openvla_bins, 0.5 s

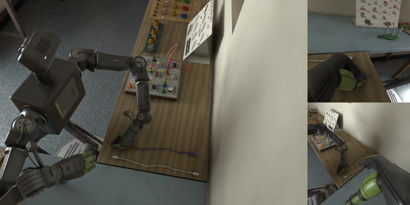R -291 212 911, -19 13 97, 94 -27 22, 96, tips 15 -12 123, 21 106 124, 4 106 125, -13 107 122, -28 104 102. L -213 220 1350, -71 32 63, 13 -82 56, 0, tips 15 -38 125, 16 -61 126, 7 -43 72, -10 -40 63, -21 -39 57. Base. Camera 1247, 2 -59 -81

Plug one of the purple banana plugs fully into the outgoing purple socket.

128 128 128 128 128 128 255 128 128 128 128 128 128 128 128 128 128 128 128 128 128 128 128 122 120 128 128 128 0 128 133 129 127 122 129 128 128 125 128 127 125 128 127 125 128 128 128
